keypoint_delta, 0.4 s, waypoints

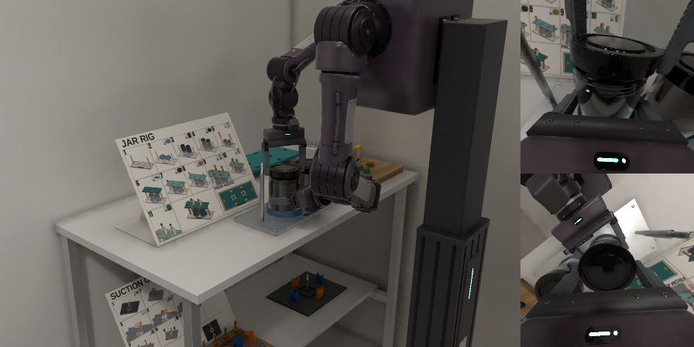R 71 535 1565, 3 100 -8, -93 -1 -36, 98. L 71 619 1560, -72 31 62, 65 0 76, 93. Base. Camera 653, 0 33 94, 100 0 0

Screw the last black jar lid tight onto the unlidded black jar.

R503504491487500498512502507 L499501500491499489508499509 B500500500
